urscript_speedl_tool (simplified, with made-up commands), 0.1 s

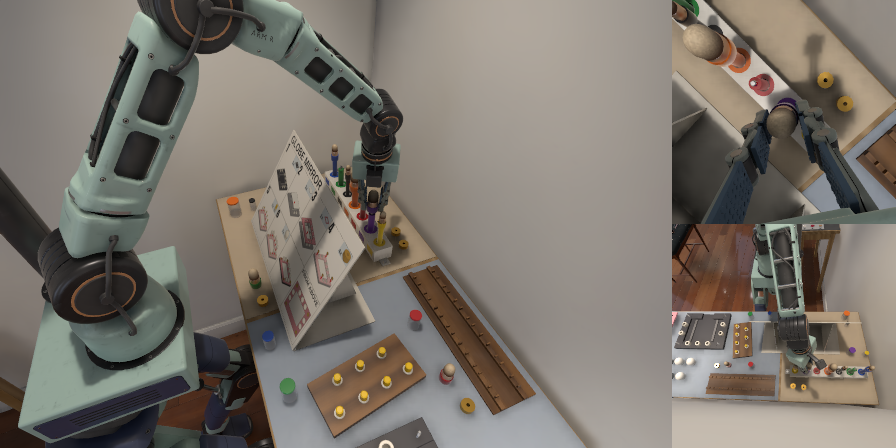R 89 578 666, 4 97 25, 99 0 -15, 29. Base. Camera 714, 0 70 71, 100 0 0

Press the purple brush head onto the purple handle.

speedl(in_tool([-0.011, 0.004, 0.050, 0.00, 0.00, 0.00]), a=5)
rq_move(221)
set_base([0.000, 0.000, 0.00])
